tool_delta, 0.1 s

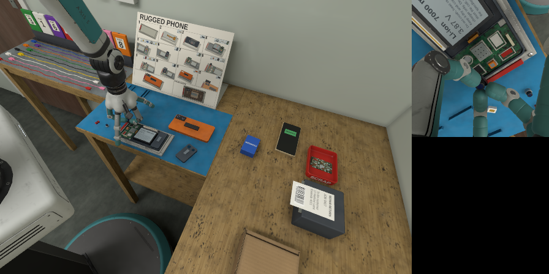R -265 568 514, -1 100 0, -91 -1 41, 12, tips 0 -13 133, 103 -34 137, 8 12 133, -8 11 133, -104 -34 136. Base. Camera 604, 3 79 62, 100 -4 0

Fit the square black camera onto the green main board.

R499495508501499498497t500502498i500500500m499498499r501498499l500500500 B500500500
